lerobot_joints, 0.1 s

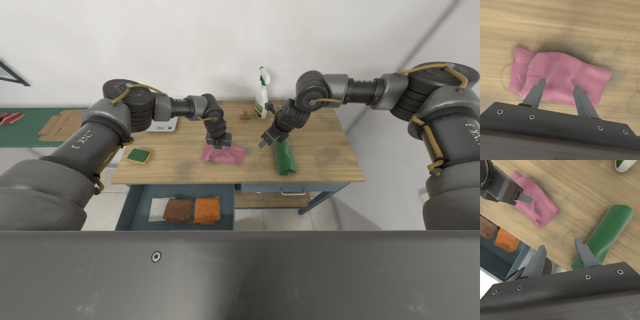R joints 86 27 -100 106 -62 -17 120, 535 -112 1037, 24 24 -94, 71 -70 0, 55. L joints 80 7 -115 69 -56 -8 147, 593 92 905, 16 -3 -99, -12 -99 0, 54. Torso joints 892. Base. Head 0 59. Camera 118 0 1573, 52 0 -86, 0 -100 0
{"right_j1.pos": 86.4, "right_j2.pos": 27.2, "right_j3.pos": -100.0, "right_j4.pos": 106.5, "right_j5.pos": -62.4, "right_j6.pos": -16.9, "right_j7.pos": 120.1, "right_grip.pos": 50, "left_j1.pos": 79.8, "left_j2.pos": 6.5, "left_j3.pos": -115.4, "left_j4.pos": 69.0, "left_j5.pos": -56.3, "left_j6.pos": -8.3, "left_j7.pos": 147.1, "left_grip.pos": 49, "t1.pos": 892.5, "forward.pos": 0.0, "left.pos": 0.0, "turn_left.pos": 0.0, "pan.pos": -0.1, "tilt.pos": 58.9}

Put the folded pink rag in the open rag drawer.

{"right_j1.pos": 86.4, "right_j2.pos": 27.2, "right_j3.pos": -100.0, "right_j4.pos": 106.5, "right_j5.pos": -62.4, "right_j6.pos": -16.9, "right_j7.pos": 120.1, "right_grip.pos": 50, "left_j1.pos": 79.6, "left_j2.pos": 6.7, "left_j3.pos": -115.4, "left_j4.pos": 69.1, "left_j5.pos": -56.2, "left_j6.pos": -8.5, "left_j7.pos": 147.1, "left_grip.pos": 49, "t1.pos": 892.4, "forward.pos": 0.0, "left.pos": 0.0, "turn_left.pos": 0.0, "pan.pos": -0.1, "tilt.pos": 58.9}
